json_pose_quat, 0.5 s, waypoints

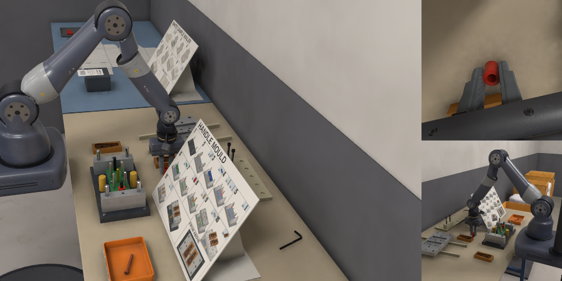R 500 -17 21, 0 0 -100, -100 0 0, 20. Base. Camera 159 -1294 899, 32 81 -49, 94 -32 7
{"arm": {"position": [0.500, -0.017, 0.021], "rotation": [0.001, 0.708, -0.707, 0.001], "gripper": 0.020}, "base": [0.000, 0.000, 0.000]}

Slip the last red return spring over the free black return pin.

{"arm": {"position": [0.500, -0.017, 0.030], "rotation": [0.001, 0.707, -0.707, 0.001], "gripper": 0.000}}
